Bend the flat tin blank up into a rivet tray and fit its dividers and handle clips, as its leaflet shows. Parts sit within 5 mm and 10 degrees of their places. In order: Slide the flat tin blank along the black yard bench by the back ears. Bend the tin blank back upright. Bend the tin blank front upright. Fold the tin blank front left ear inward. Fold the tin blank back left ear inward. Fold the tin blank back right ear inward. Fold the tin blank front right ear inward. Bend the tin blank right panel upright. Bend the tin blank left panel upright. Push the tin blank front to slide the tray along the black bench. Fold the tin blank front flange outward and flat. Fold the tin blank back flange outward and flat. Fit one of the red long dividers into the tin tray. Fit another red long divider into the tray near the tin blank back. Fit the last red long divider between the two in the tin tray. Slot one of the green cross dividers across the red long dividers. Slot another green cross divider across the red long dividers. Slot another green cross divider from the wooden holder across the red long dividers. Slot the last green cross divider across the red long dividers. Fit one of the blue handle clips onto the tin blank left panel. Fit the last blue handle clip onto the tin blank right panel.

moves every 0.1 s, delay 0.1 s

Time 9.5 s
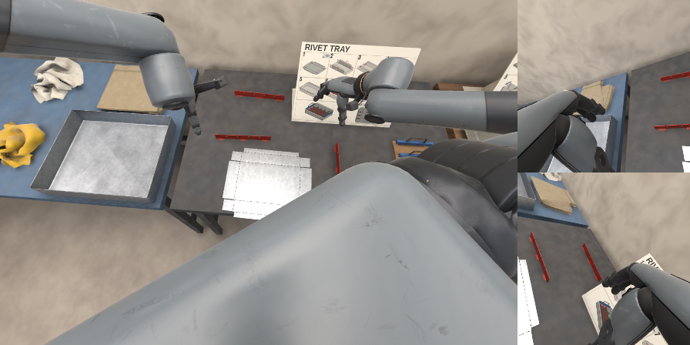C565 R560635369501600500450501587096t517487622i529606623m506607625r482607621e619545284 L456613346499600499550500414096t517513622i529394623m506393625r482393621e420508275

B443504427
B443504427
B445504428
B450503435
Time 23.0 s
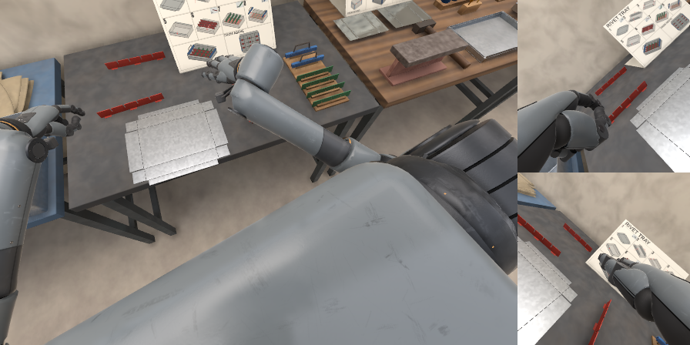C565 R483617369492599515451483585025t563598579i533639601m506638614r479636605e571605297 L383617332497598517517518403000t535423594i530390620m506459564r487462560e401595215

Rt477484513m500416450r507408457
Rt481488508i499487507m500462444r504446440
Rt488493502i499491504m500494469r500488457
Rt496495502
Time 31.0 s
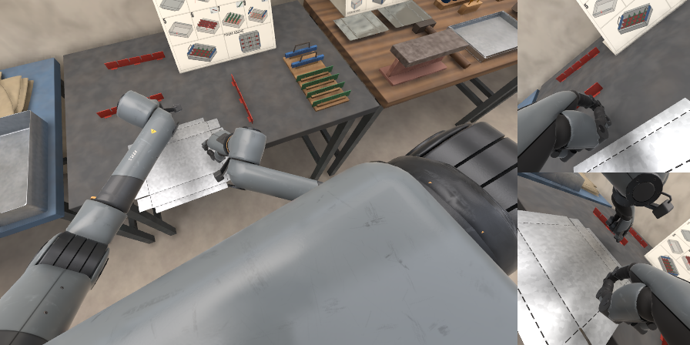C565 R475650328498600502429497570000t535577594i530610620m506540565r487538560e577609278 L422651366500600500543500410000t535423595i530390621m506459564r487462560e424596255

R504500453499493499500
R504504458499493499500
R503511473498494499500
R501515488499496499500
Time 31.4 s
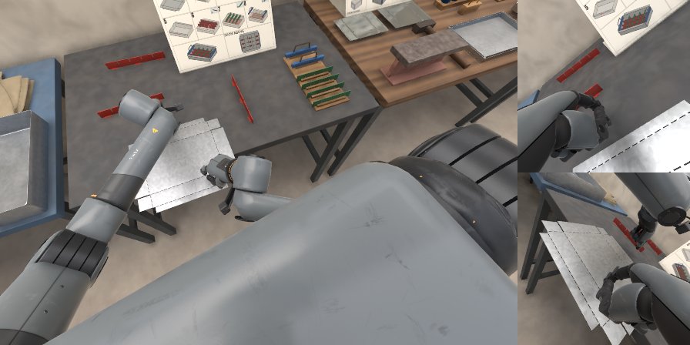C565 R477651311499600501422499563000t535577594i530610620m506540565r487538560e583607271 L422651366500600500543500410000t535423595i530390621m506459564r487462560e424596255

R501512497499498499500
hold
hold
hold
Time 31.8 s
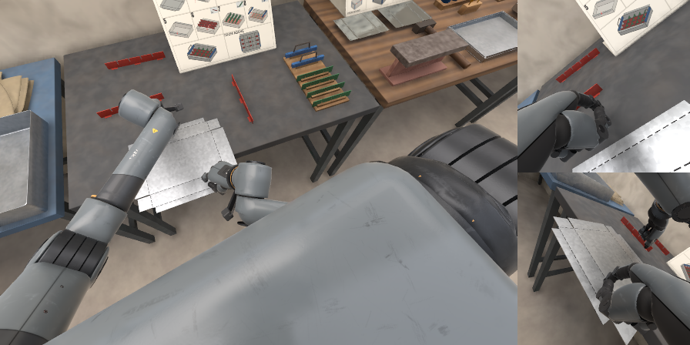C565 R477654310500600500421500562000t535577594i530610620m506540565r487538560e583607271 L422652366500600500543500410000t535423595i530390621m506459564r487462560e425596255

Lt501499500i500498499m500501501
Lt509494497i501493496m500503515r500502506
Lt518487494i502480488m500479551r500495537
Lt519482487i503476484m500424556r497452560
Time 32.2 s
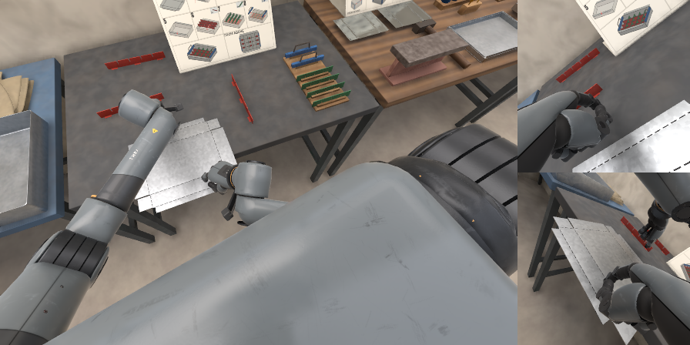C565 R477654310500600500421500562000t535577594i530610620m506540565r487538560e583607271 L422652366500600500543500410000t550414591i531375613m506454603r488464585e425596255

Lt513481482i503478482m500390519r492404537
Lm500415489r492406502
Lt501494493m500463481
Li500501500r498484489
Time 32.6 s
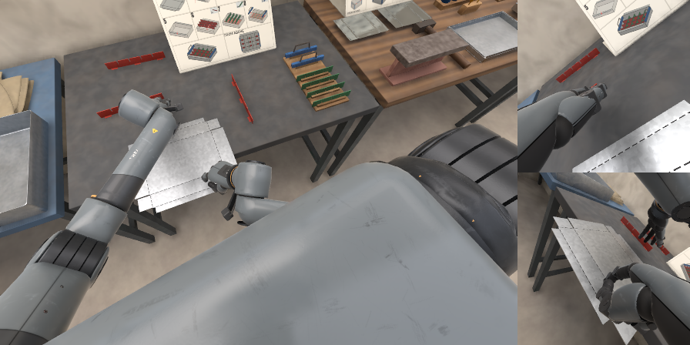C565 R477654310500600500421500562000t535577594i530610620m506540565r487538560e583607271 L422652366500600500543500410026t560399575i533359599m506354609r479366606e424596255

Lt502501501i498517511m500508505r500500499
Lt504503502i496540514m500531512r502519509
Lt506505503i495547505m500550507r504541509
Lt505505503i497538495m500547496r504549500
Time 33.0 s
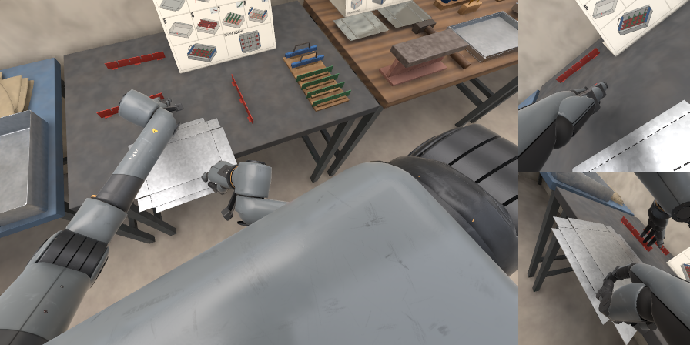C565 R477654310500600500421500562000t535577594i530610620m506540565r487538560e583607271 L422651366500600500543500410000t564401577i529399612m506386620r481385613e425596255

Li498519494m500527493r503536492
hold
Li500503498m500504498
hold
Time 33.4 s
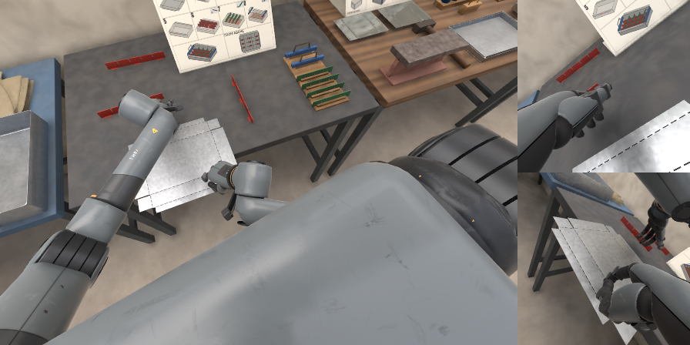C565 R477654310500600500421500562000t535577594i530610620m506540565r487538560e583607271 L422652366500600500543500410000t567405579i527418605m506414612r484421606e425596255

R500503498 L500502500
R500509494 L501507499e498499500
R500512494 L502511498e497499499
R500511497 L501512497e497499499
R500510499 L502512497e499500499
